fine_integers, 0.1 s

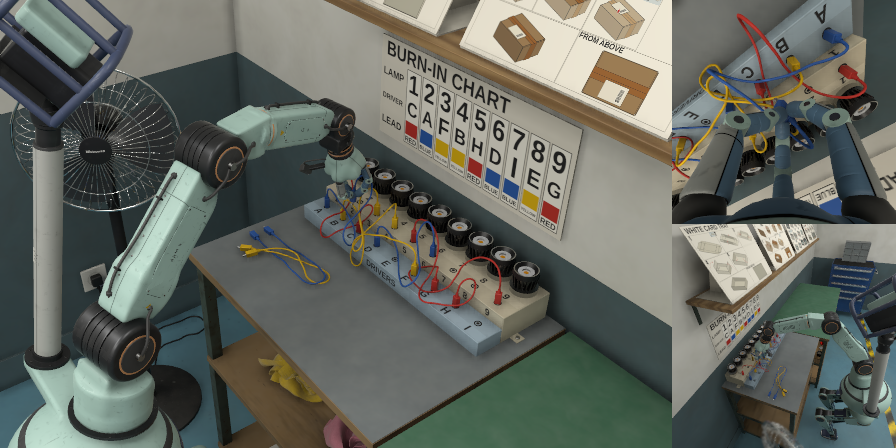R 629 156 145, 33 13 -93, 83 44 36, 4, tips 0 -4 144, 12 5 145, -12 4 145. Base. Camera -354 -1086 1161, 49 65 -57, 80 -60 0
62918,15591,14489,15032,24716,4288,376,0,-416,14352,1212,479,14518,-1164,440,14539,0,0,0

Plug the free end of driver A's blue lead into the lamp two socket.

66299,18127,13273,14812,23522,6143,643,0,383,13853,-1376,-348,12818,1438,-364,12838,8,2,0
